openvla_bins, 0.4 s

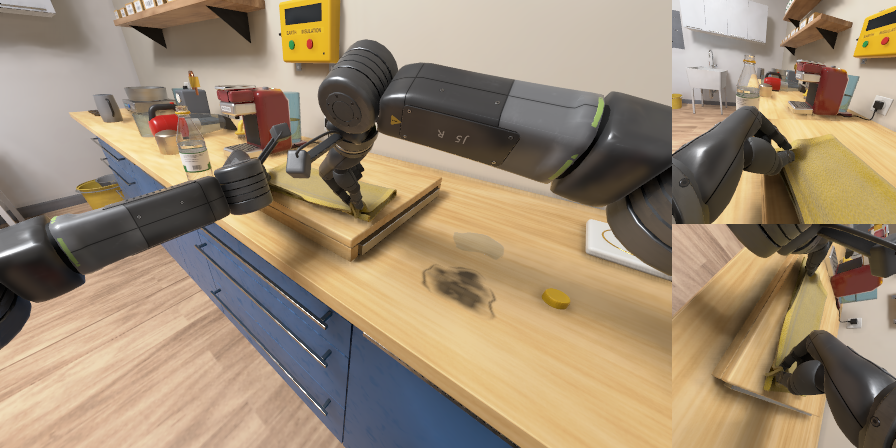R 37 -38 468, 44 66 61, -61 -28 74, 0, tips 13 44 124, 16 59 127, 6 45 63, -10 43 56, -22 42 51. L -170 -116 592, 21 7 98, 78 58 -21, 0, tips 16 -38 125, 16 -53 126, 6 -45 63, -10 -43 56, -22 -42 51. Head -4 16. Camera 296, 2 -85 -53

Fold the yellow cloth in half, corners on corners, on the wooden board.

128 128 128 128 128 128 0 128 127 129 128 129 129 128 128 128 128 128 128 128 128 128 128 128 128 128 128 128 1 128 128 129 128 128 128 128 128 128 128 128 128 128 128 128 128 128
